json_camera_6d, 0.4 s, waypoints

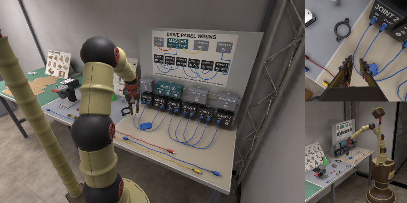R -125 65 1086, 0 72 69, 99 -11 12, 24. Base. Camera 736, -3 -84 -54
{"arm": {"position": [-0.125, 0.065, 1.086], "rotation": [-0.164, -0.684, 0.711, 0.987, -0.114, 0.117], "gripper": 0.024}, "base": [0.000, 0.000, 0.000]}

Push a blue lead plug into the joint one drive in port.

{"arm": {"position": [-0.140, 0.107, 1.032], "rotation": [-0.576, -0.578, 0.579, 0.814, -0.335, 0.475], "gripper": 0.024}, "base": [0.000, 0.000, 0.000]}
